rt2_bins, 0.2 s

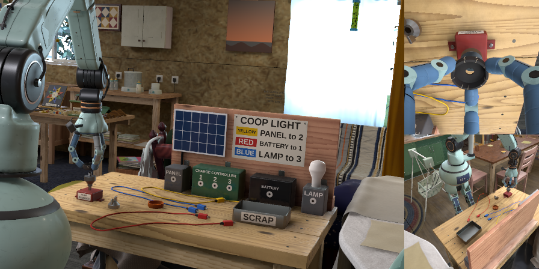R 465 195 105, 0 0 -100, 46 89 0, 38, tips 0 -29 146, 22 13 146, -23 13 146. Base. Camera -693 -761 431, 88 45 -15, 47 -88 6

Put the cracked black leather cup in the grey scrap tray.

0 131 114 135 128 128 119 214 128 128 128 128 128 128 128 128 128 128 128 128
